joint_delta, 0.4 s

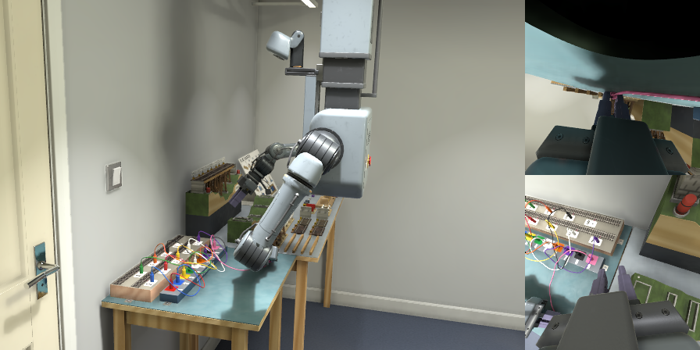R joints 2 77 -14 122 -44 -15 80, 473 -330 196, 55 33 -76, 51 -86 0, 22. L joints 29 17 -83 91 -22 -12 -152, 271 -198 18, -1 -85 -52, 100 -2 0, 10. Torso joints 639. Base. Camera -160 1652 735, 24 -95 -20, -97 -25 3

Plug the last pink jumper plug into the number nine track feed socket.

R500500500500500499500500 L519515519561464460558490 B500500500
